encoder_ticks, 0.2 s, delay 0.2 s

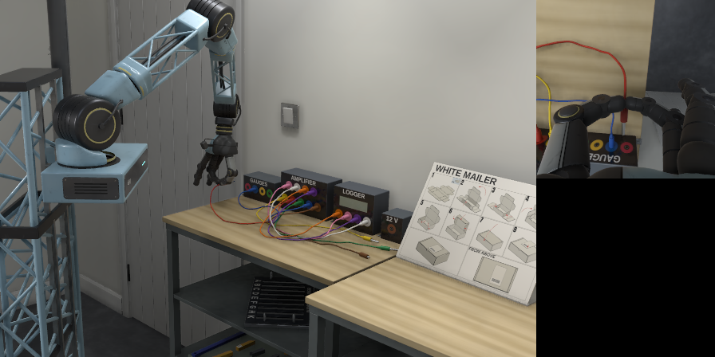R joints -44 55 29 93 -31 52 -48, 358 604 83, -7 -17 -98, -71 71 -7, 0, tips 0 -12 158, 30 95 176, 0 8 161, -30 94 177. Torso joints 655. Base. Camera 548 -1797 757, -1 97 -26, 100 1 1
1548,2671,2381,3103,1695,2641,1503,0,0,-12,158,30,95,176,0,8,161,-30,94,177,655,0,0,2048

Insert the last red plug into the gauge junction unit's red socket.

1531,2739,2374,2982,1692,2680,1472,0,0,3,148,30,95,176,0,-16,144,-30,95,176,655,0,0,2048
